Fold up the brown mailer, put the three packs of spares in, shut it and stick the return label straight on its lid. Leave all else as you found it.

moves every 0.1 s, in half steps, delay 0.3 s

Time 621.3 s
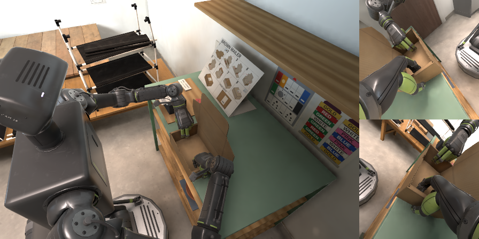C547 R522700356501600500460500592046t515517625i524578625m506578625r490541566l479539560e508663267 L501694406504600501460501592023t515472624i523434625m506434625r491459559l478460556e422664437

Ll500500501
Lr500497512l500500501
Rt500503500i500499501m500498501 Lr499496511
R501498496497500501500t501506499i499498500m500498500l500500499 Lr499496511
R506472496499500502500t501509499i499497500m500497500r500500498l500500498
R511460497t501508499m500498499r500500497l501500497
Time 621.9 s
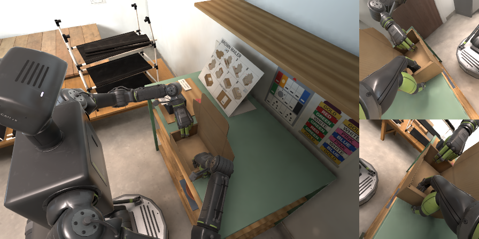C547 R522701356501600500460500592046t515516625i524578625m506577625r490541566l479539560e508663267 L501694406505600500460502591024t515473625i523434625m506434625r490462565l479461559e422664437

R509464497t500508499i500497500m500497499 Lt500495500i500503500m500504500r500497507
R506480494t500509498i500496499m500497499r500500497l501501497 L503526492t500494500i500505500m500505500r500498502
R507490492t500507499i500497500 L508514484t500494500m500505500r500498501
R506498494t500508499i500497500m500497500r500500497l500500498 L509510486t500494500i500505500m500505500r500499501
R504500493t500508499i500498500m500497500r500501497l500500498 L501508496t500494500i500505500m500505500
